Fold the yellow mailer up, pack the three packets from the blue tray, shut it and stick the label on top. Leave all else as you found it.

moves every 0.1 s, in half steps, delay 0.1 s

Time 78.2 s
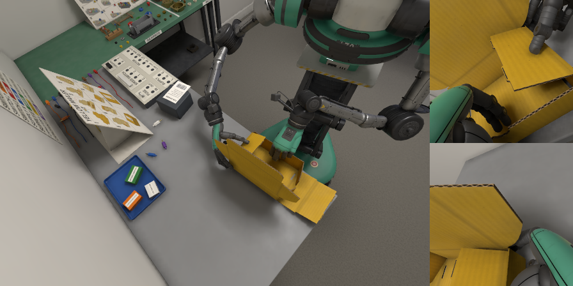C560 R501673335580544459441540430094t517493624i523602625m506602625r490540566l479539559e498639455 L539676338500600500561500579023t515472624i524434626m507434625r490460563l479461557e634657349

R500504500499500502500t493503500 L503438505r500500502
L506440502500502500500i500498500m500498500r500500502l500500502
Rt493503500 L519454495496514499500t500506500i500493500m500493500
L536470485488528498500t500512500i500488500m500488500
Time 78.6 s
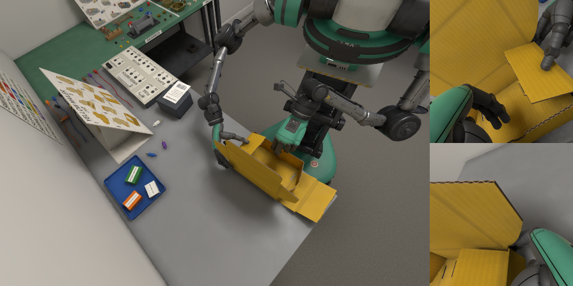C560 R501673335580544459441540430094t516493624i523602625m506602625r490540566l479539559e498639455 L541664338500600498564501577032t515476624i524430626m507430625r490460566l478461560e632656347

Rt492504500 L543478479484534497500t500516500i500484500m500484500
L546482479484536497500t500518500i500483500m500483500
Rm501497500 L546484479486536499500t500518500i500482500m500482500
L546488476486536499500t500515500i500486500m499486500
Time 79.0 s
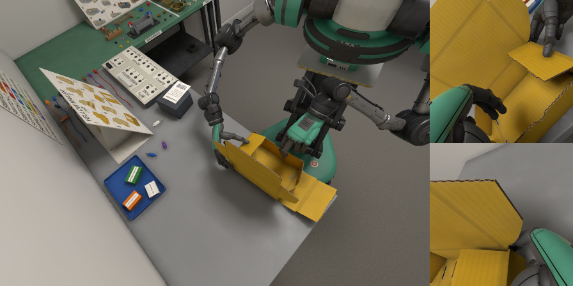C560 R501673335580544459441540430095t516493624i523602625m506602625r490540566l479539559e498639455 L550660334499599487582509557073t515497624i524409626m507409626r490460566l478461560e645653340

L539492472487534497500
L531496466487534497500e567468470
L526498459486536499500m500499500
L527500455486536499500
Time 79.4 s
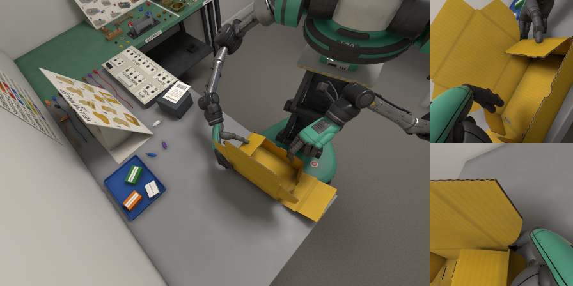C560 R501673335580544459441540430095t515493624i523602625m507602625r490540566l479539559e498639455 L557659326496597476594512533090t514506624i524400626m506401625r490460566l478461560e659647334

Rm500497500 L531504456486534499500
L536508457486534499500
L543510458486536499500
Rm499497501 L549512463486536499500
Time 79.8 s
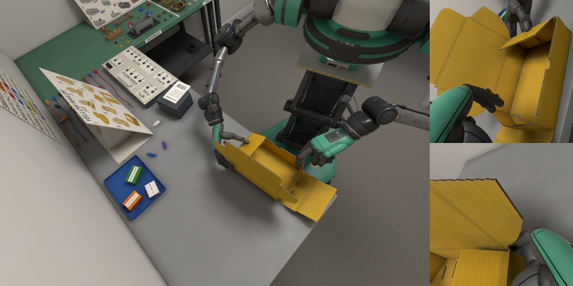C560 R501673335580544459441540430095t515493624i523602625m507602625r490540566l479539559e498639455 L564660317490594468599513506090t514506624i524400626m506401626r490460566l478461560e675638331

L555514468486534499500
L559516473486534499500
L562518481486534499500
L563520487486536499500
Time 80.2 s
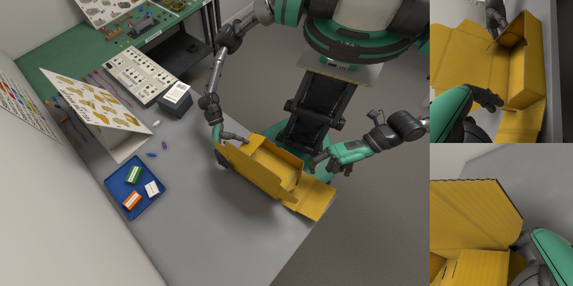C560 R501673335580544458441540430095t515493624i523602625m506602625r490540566l479539559e498639455 L576664312482590461597511480090t514506624i524400626m506401626r490460566l478461560e691623332

L561522496486536499500
L560524500486536499500
L556524495484534497500
L550528487484534497500
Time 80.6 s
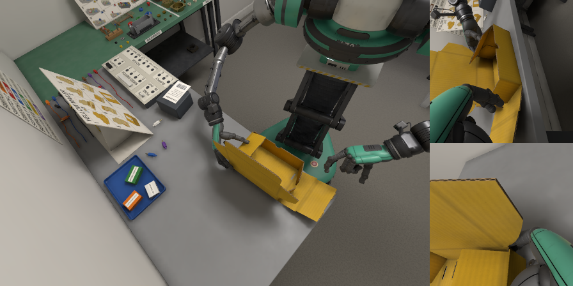C560 R501673335580544458441540430095t515493624i523602625m506603625r490540566l479539559e498639455 L588668311472586457589506454090t515506624i524400626m506401626r490460566l478461560e701606335

L545528477484536497500
L539526475486534499500
L524516484491522498500
Rm500496500
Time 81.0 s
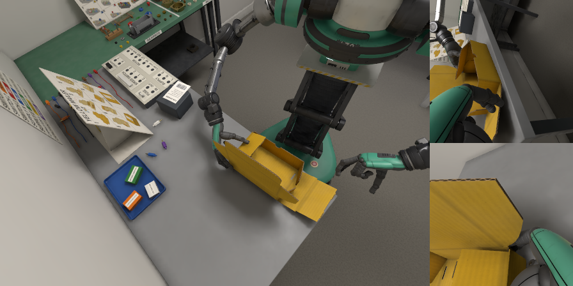C560 R501673335580544458441540430095t515493624i523602625m506602625r490540566l479539559e498639455 L595673307463582456577500436090t515506624i524400626m506401626r490460566l478461560e703601336

L500500500500502500500
hold
hold
L498520493t500499500i500501500m500501500
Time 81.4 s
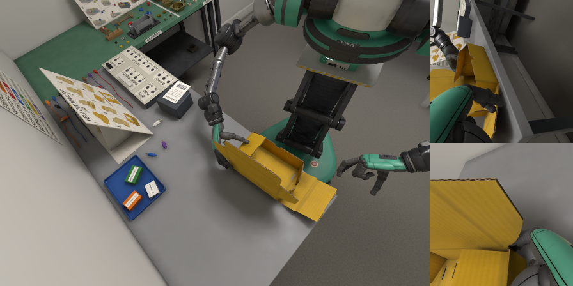C560 R501673335580544458441540430094t515493624i523602625m506602625r490540566l479539559e498639455 L595673307463582456576500435090t515506624i524400626m506401626r490460566l478461560e703601336

Rt494504500m501497500 L497540485t501495501m500502500l501500499
L497550479502502501500t500499500m500501500l501500500
L496544476t500496501i500501500m500501500l500500499
L486528473t500501500l500500501
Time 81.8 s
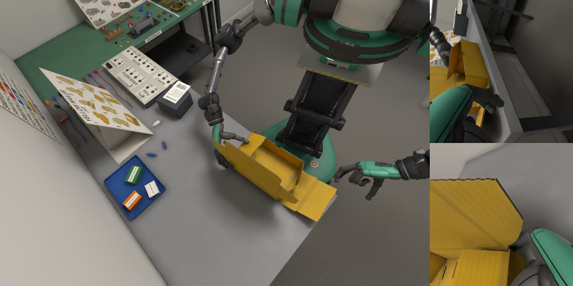C560 R501673335580544459441540430094t515493624i523602625m507602625r490540566l479539559e498639455 L594682303462582457576501435086t515503625i524402626m506402626r490460566l479461560e700609335

L475510471498500499500l500501500
Rm500497501 L467500465t500498500m500502500l501500500
L467498465t500500499m501500500
Rm499497501 L474486478505500504500t500498500i500501500m500502500l500500499
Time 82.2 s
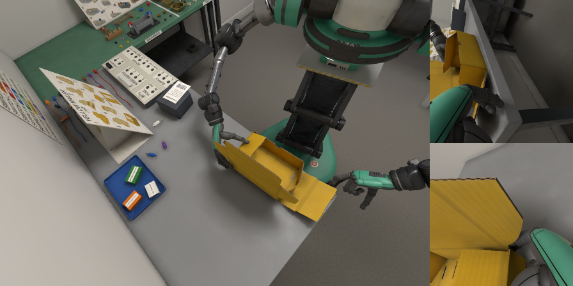C560 R501673335580544459441540430094t515493624i523602625m507602625r490540566l479539559e498639455 L589684296462582457576500434084t515502625i524402626m506403626r490460566l479461560e695618333

L484474494508500509500t500501500m500500499l499500500
L492466504508500512500t500501500m499500500
Rt495503500 L495464506508500512500t500498500i500501500m500502500
L492474506514500511500i500503499m500503500l501500500
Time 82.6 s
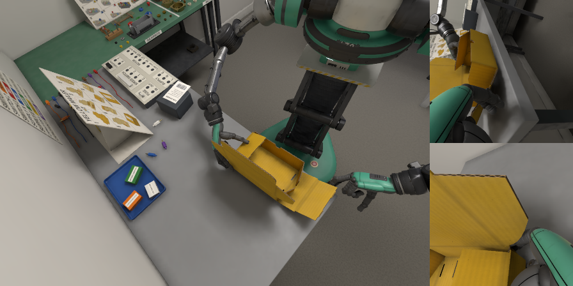C560 R501673335580544458441540430094t515493624i523603625m506602625r490540566l479539559e498639455 L586678296456581462575510435083t515502625i524404626m507405625r490460566l478461560e695618333

L489486507523502514500t500497500i500503500
Rm500497500 L486492507526502516500t500500499i500501500m499500500
L488492508526502519500t500496500i500501500m500503500
Rt496503500 L487492510526502519500t500499500i500502500m500501500
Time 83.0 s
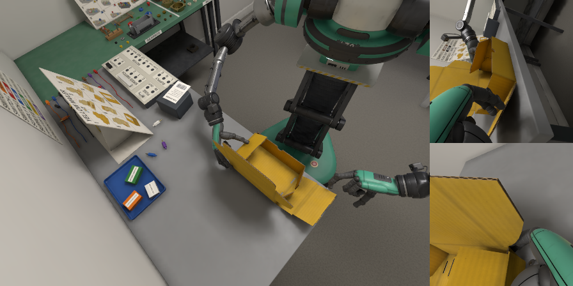C560 R501673335580544459441540430094t514493624i523603625m506601625r490540566l479539559e498639455 L583675298447581476572529437078t515499624i524406626m506407625r490460566l479461559e694622334

Rm500498500 L487494510526504516500t500497500m500502500e486524501
L486494507526504516500t500501500m500499500
Rm500498500 L486492507526504516500i500499500m500501500
L486494507525506510500t500501500i500501500m500501500
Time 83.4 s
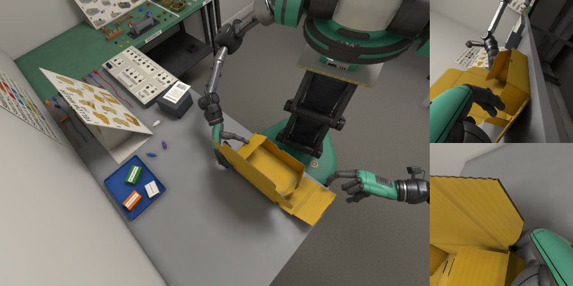C560 R501673335580544459441540430094t515493624i523603625m506602625r490540566l479539559e498639455 L580673300437577493566549443075t515498625i524408626m506408625r490460566l479461559e690627334

Rt496503500 L483494504525510505500t500499500m500501500
Rm500499500 L482496503524512502500t500499500
Rt497503500 L483496502523512504500
L485496503523512504500
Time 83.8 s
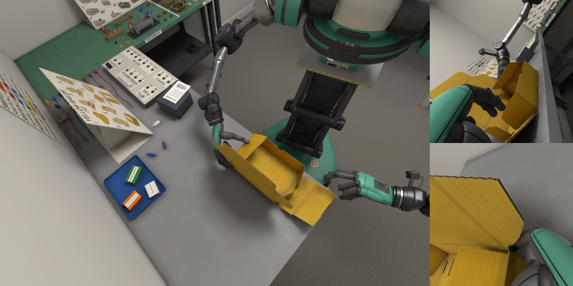C560 R501673335580544459441540430094t515494624i523603625m506602625r490540566l479539559e498639455 L577672302434575511560560447074t515498625i524409626m506409625r490460566l479461559e683632332

L482496500524512502500t500498500i500502500m500501500
L471494489523514498500t500496500m500502500
L458494473519516493500t500499500m500501500
L451492465516516490500
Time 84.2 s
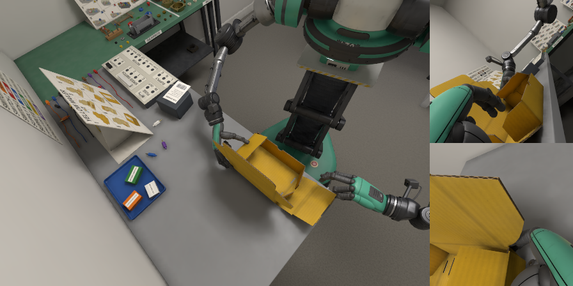C560 R501673335580544459441540430094t515494624i523602625m506602625r490540566l479539559e498639455 L571671300437572530555568452070t515495624i524410625m506411625r490460566l479461559e670636327

L450490469517516488500t500503500i500498500m500498500
L452486483515516489500t500502500
L452482502510514490500t500503500i500497500m500497500e434484476
L450482523e465490489
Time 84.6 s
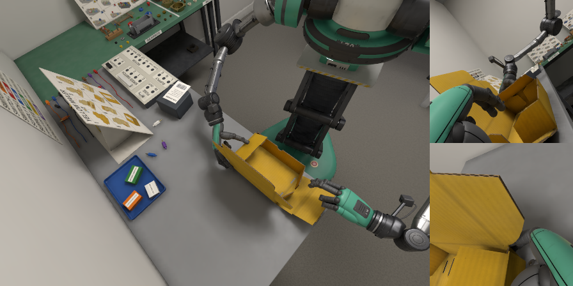C560 R501673335580544459441540430094t515494624i523603625m506603625r490540566l479539559e498639455 L561668297447572544554569453074t515498625i524409626m506409625r490460566l479461559e652634321

R500504500m500498501 L448484538501502498500t500498500i500502500m500502500e487502500
L454494540503500503500t500496500i500502500e489510507
L461506535505500507500t500491500i500504500m500505500r500500498l500499498
L464510530506498508500m500503500r500500497l500500497
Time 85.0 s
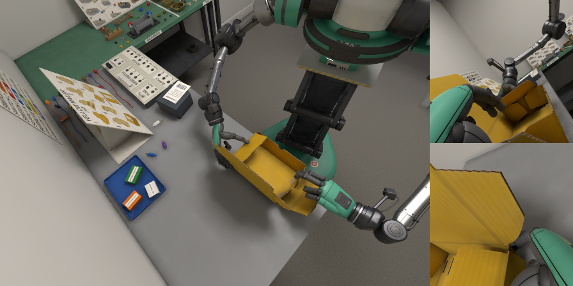C560 R501673335580544459441540430094t515494624i523603625m506603625r490540566l479539559e498639455 L552667305446570547553571454070t515496624i523410626m506411625r490460566l479461559e648635321

L466512529505498507500t500492500i500504500m500504500
Rm500497500 L472514524500500500500t500492500i500504500m500504500r500500497l500500498
L480518517494502492500t500491500i500505500m500505500r500500497l500499498
L486520514492502488500t500494500i500505500m500505500r500500497
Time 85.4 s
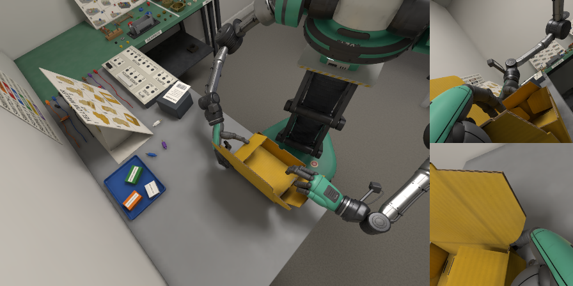C560 R501673335580544459441540430094t515494624i523603625m506603625r490540566l479539559e498639455 L547668309445570545553571453057t515487624i523415626m506416625r490459561l478459552e647637323

L486520514493500486500t500495500i500505500m500505500r500499498l500500501
Rt497502500 L484520513493500486500t500503500i500501500m500501500r500500504l500501506
L485520511495502488500t500505500m500499500r499500505l500502508
Rm500496500 L491518508496502492500t500506500r499500506l500502508
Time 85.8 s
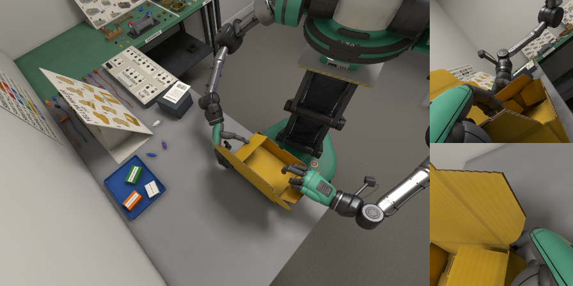C560 R501673335580544459441540430094t515494624i523603625m506603625r490540566l479539559e498639455 L544670311451578539558563449054t515487624i523418626m506419625r490458562l478459552e647636322

Rm500496501 Lt500504500r499501505l500502508
Lr500501502l500501508
Ri501499500 L495516506505502497500l501501509
Lr501502500
